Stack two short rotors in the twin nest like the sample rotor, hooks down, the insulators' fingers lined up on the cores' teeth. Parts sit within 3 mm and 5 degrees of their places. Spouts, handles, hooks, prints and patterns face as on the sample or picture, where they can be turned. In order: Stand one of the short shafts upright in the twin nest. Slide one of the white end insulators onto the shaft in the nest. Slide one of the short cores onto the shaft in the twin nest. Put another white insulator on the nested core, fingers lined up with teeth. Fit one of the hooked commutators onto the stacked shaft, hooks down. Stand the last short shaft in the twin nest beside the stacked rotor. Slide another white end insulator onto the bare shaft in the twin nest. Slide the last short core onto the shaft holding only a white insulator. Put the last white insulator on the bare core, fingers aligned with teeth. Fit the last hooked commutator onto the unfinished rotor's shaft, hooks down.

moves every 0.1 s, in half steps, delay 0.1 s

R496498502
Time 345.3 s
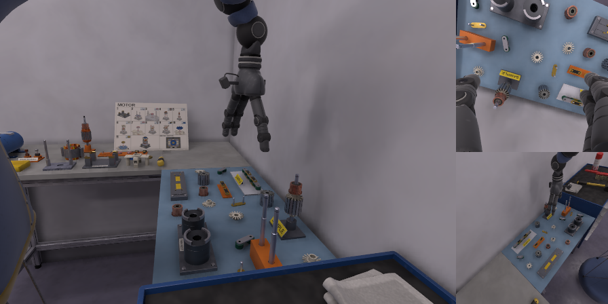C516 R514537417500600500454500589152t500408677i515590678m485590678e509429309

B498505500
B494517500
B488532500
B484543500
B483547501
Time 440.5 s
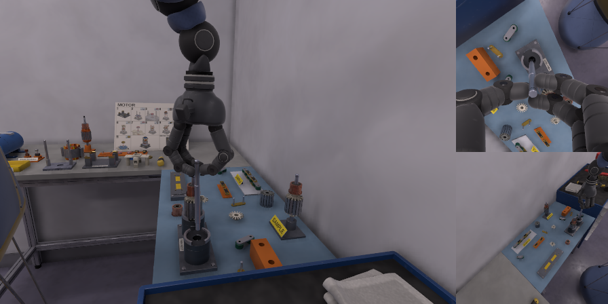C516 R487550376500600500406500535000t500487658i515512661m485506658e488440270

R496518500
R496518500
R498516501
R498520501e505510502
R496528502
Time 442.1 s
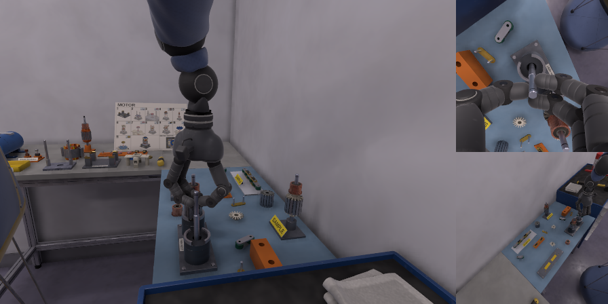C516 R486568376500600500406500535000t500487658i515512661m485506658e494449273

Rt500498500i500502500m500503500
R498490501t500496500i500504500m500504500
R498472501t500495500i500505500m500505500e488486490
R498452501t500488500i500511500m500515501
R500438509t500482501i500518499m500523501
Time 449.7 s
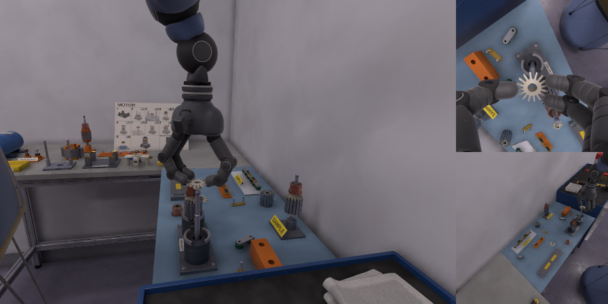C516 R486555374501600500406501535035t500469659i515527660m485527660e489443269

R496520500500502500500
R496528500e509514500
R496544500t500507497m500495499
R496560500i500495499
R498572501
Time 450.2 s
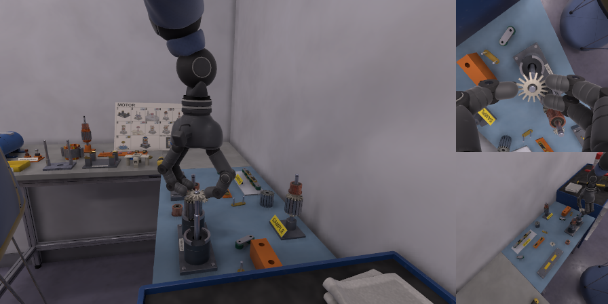C516 R486564374501600500407501536035t500470658i515527660m485527660e492447271

R500576500t500504499i500497500m500497500e528540511
R497574499
R496566500
R496554500
R497540499
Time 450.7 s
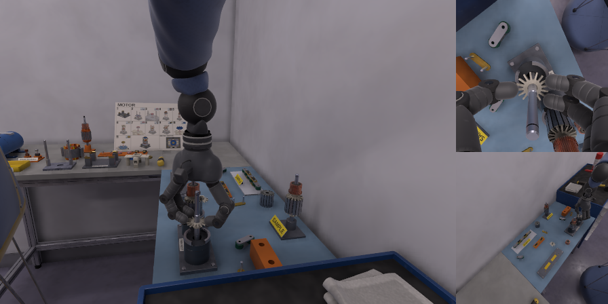C516 R486581374500600500407500536035t500470658i515527660m485527660e498455275

R497522499
hold
hold
hold
R498504501t500502500i500499500m500498500
Rt500500499i500499500m500499500
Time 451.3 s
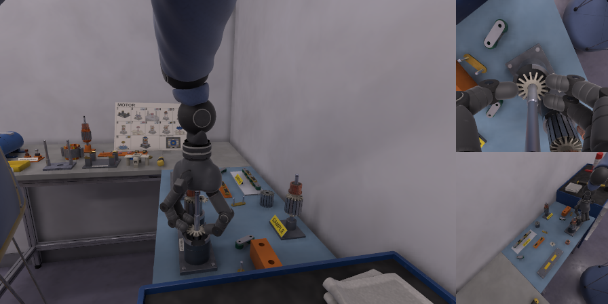C516 R486584374500600500407500536035t500470658i515527660m485527660e499457275

R496500500t500498500i500502500m500502500
R496492500t500497500i500503500m500503500
R497474499t500496500i500505500m500505500e490486489
R498450501t500495501i500507500m500506500e481474485
R496420502i500505500e471462477
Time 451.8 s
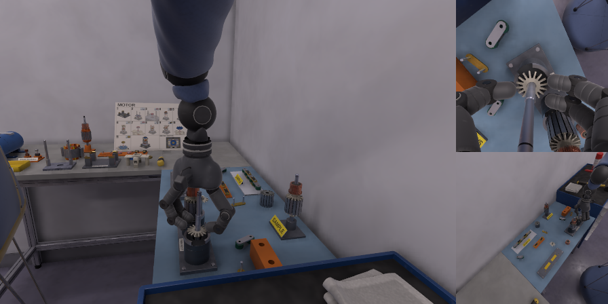C516 R486579374500600500407500536044t500465658i515532660m485532660e497453274

R496398502t500498501e463456471
R497392504e463454474
R503402510e469460486
R520434532498502501500e488470517
R540466558498504501500e508482552
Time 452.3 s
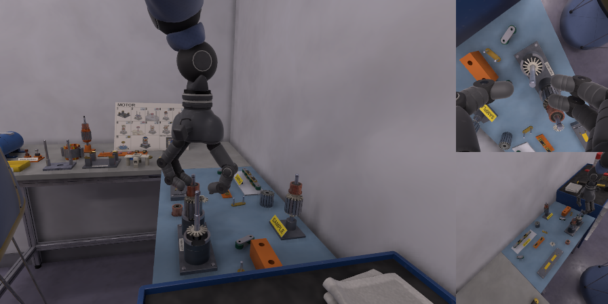C516 R488555376501600500407500537049t500463659i515535660m485534660e489442271

R556494582500506500500e524494575
R560512591500506500500e531502585
R562522590499506498500e532508591
R562528590501508497500e532516591
R560532591501508497500e530522588
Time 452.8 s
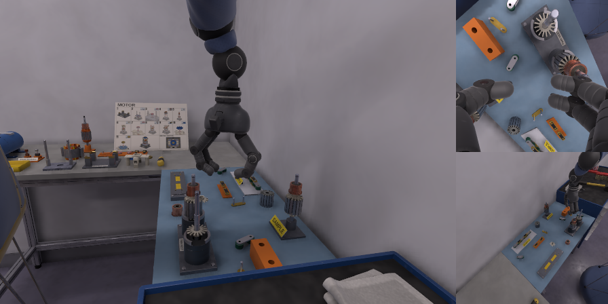C516 R504559399500600499409500542049t500463659i515535660m485534660e496441295

R559536589502506499500e528526589
R560540586502506499500e527530587
R561540588503506496500e525534588
R559544587503506496500e523538587
R558548585501508497500e520542590
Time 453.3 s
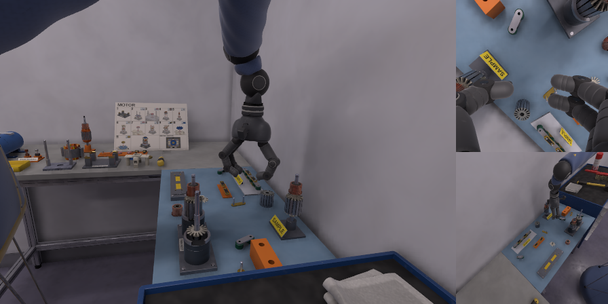C516 R521570422499600499412500547049t500463659i515535660m485534660e502448321

R559550583501508497500e517546590
R558550581503506496500e517550588
R552550575503506496500e513550581
R543546566e509546573
R531538549501504497500e506540557
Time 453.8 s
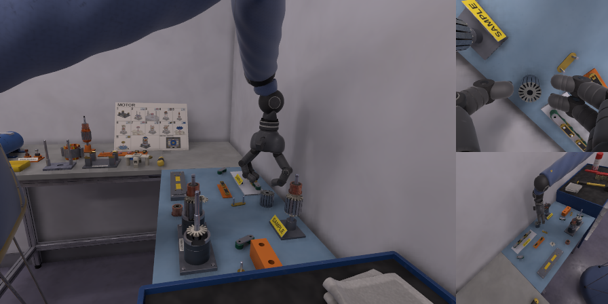C516 R536583443499600499415500552049t500463659i515535660m485534660e505459344

R520524531
R509510513
hold
hold
hold
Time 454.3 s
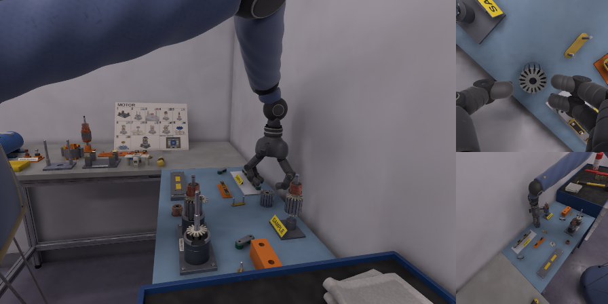C516 R539586447500600500415500553049t500463659i515535660m485534660e506462348

R499512503
R499528503
R498544501
R498550501
R498540501
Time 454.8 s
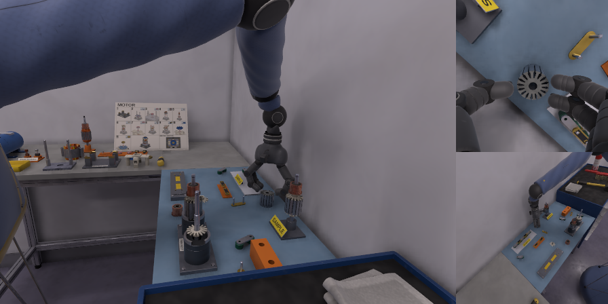C516 R539595447500600499415500553049t500463659i515535660m485534660e507468350

R496524502
R496508502
hold
hold
Rt500504500i500496500m500496500
Rt500505500i500495500m500495500
